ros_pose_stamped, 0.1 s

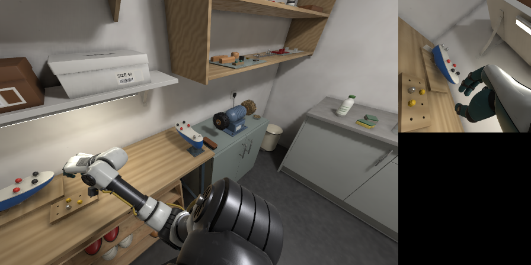R 609 -223 1057, 56 -4 -83, 75 45 49, 22, tips 15 28 125, 23 65 125, 7 65 125, -10 40 66, -22 39 59. Base. Camera 29 -83 1535, 31 -74 -59, -92 -39 1
pose: {position: {x: 0.6086, y: -0.2234, z: 1.0572}, orientation: {x: 0.508, y: 0.810, z: 0.139, w: 0.260}}
gripper: {position: 0.0216}
thumb: {thumb_x: 0.0151, thumb_y: 0.0285, thumb_z: 0.1247}
index: {index_x: 0.0233, index_y: 0.0650, index_z: 0.1251}
middle: {middle_x: 0.0066, middle_y: 0.0652, middle_z: 0.1253}
ring: {ring_x: -0.0096, ring_y: 0.0400, ring_z: 0.0658}
little: {little_x: -0.0216, little_y: 0.0391, little_z: 0.0594}
base: {forward: 0.0000, left: 0.0000, turn_left: 0.000}

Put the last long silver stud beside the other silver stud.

pose: {position: {x: 0.6135, y: -0.2163, z: 1.0470}, orientation: {x: 0.512, y: 0.816, z: 0.127, w: 0.234}}
gripper: {position: 0.0213}
thumb: {thumb_x: 0.0144, thumb_y: 0.0287, thumb_z: 0.1247}
middle: {middle_x: 0.0066, middle_y: 0.0651, middle_z: 0.1252}
ring: {ring_x: -0.0096, ring_y: 0.0401, ring_z: 0.0655}
little: {little_x: -0.0213, little_y: 0.0392, little_z: 0.0590}
base: {forward: 0.0000, left: -0.0002, turn_left: 0.000}
